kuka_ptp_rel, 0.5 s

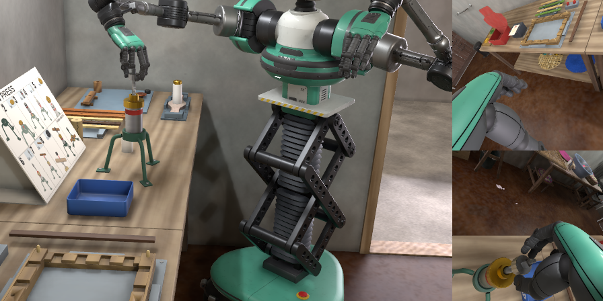R joints 103 29 -85 43 124 -92 -75, 604 -183 1101, 1 0 -100, -6 100 0, 33, tips 15 23 124, 23 71 125, 7 71 125, -10 41 66, -21 40 59. L joints 41 80 6 114 83 -98 22, 418 398 1198, 0 0 -100, -100 0 0, 96, tips 15 12 123, 21 -106 124, 4 -106 125, -13 -107 122, -28 -104 102. Torso joints 272. Base. Camera 1637 1009 1472, -73 -59 -35, -65 76 5

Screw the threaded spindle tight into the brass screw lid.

R: PTP_REL {A1 -0.07, A2 -2.08, A3 0.29, A4 -3.79, A5 0.09, A6 -2.44, A7 -2.85}
R: GRIP(33.1)
L: PTP_REL {A1 0.09, A2 0.02, A3 -0.17, A4 -0.08, A5 0.00, A6 0.07, A7 -0.04}
